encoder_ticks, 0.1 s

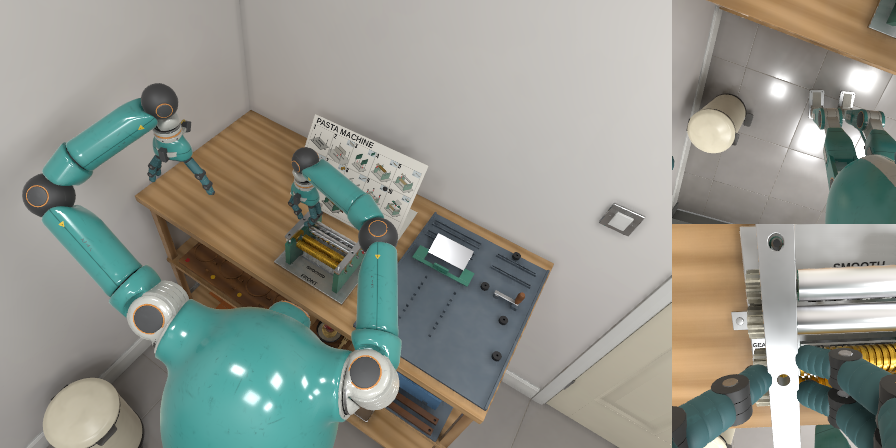R joints 113 16 -79 53 -78 91 -14, 523 80 158, -1 0 -100, -28 -96 1, 13, tips 0 -16 145, 12 14 146, -12 14 146. L joints 151 93 -99 102 -52 114 -46, 331 330 408, 0 0 -100, 0 -100 0, 126, tips 0 75 145, 12 -74 147, -12 -74 147. Torso joints 470. Base. Camera -330 -218 1249, 61 14 -78, 30 -95 6
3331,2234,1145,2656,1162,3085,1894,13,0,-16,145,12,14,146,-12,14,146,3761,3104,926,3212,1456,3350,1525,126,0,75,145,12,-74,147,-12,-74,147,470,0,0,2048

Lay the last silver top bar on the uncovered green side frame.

3326,2235,1143,2662,1159,3078,1898,0,0,-4,140,12,5,143,-12,6,143,3761,3105,926,3213,1456,3350,1525,126,0,75,145,12,-74,147,-12,-74,147,470,0,0,2048
